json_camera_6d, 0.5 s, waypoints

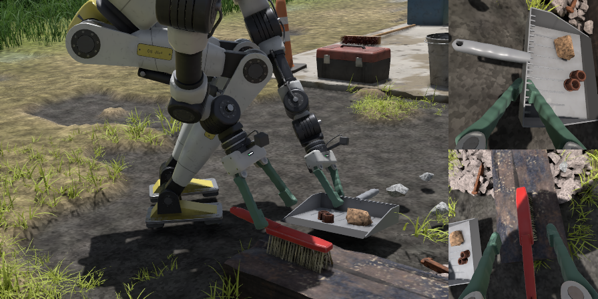R 115 138 1274, 50 86 0, -64 37 -67, 98. L 337 154 1659, 34 88 -32, -68 -1 -73, 3. Camera 724, -6 -95 -32
{"right": {"position": [0.115, 0.138, 1.274], "rotation": [0.579, -0.339, -0.741, -0.641, 0.372, -0.671], "gripper": 0.098}, "left": {"position": [0.337, 0.154, 1.659], "rotation": [0.652, -0.467, -0.597, -0.679, -0.009, -0.734], "gripper": 0.003}}

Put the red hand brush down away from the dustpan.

{"right": {"position": [0.097, 0.034, 1.252], "rotation": [0.578, -0.340, -0.742, -0.642, 0.372, -0.671], "gripper": 0.124}, "left": {"position": [0.337, 0.147, 1.657], "rotation": [0.655, -0.458, -0.601, -0.678, -0.005, -0.735], "gripper": 0.022}}
